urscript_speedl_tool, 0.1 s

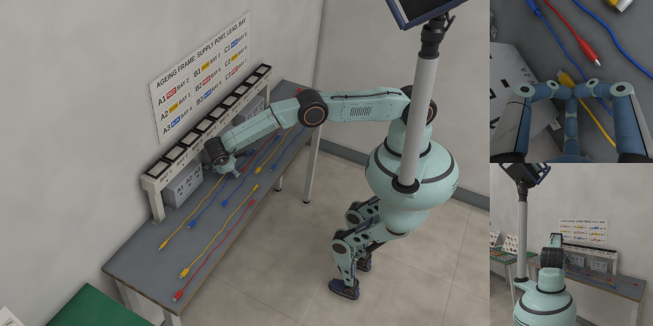R -64 1167 1195, 13 85 51, -23 53 -82, 3, tips 0 -8 131, 11 5 132, -8 4 132. Base. Camera 1178, 0 69 72, 100 0 0

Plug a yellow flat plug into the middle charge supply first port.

speedl(in_tool([-0.005, -0.025, -0.041, 0.00, 0.00, 0.00]), a=5)
rq_move(255)
set_thumb([0.000, 0.013, -0.014])
set_index([0.000, 0.000, 0.000])
set_middle([0.004, -0.010, -0.009])
set_base([0.000, 0.000, 0.00])
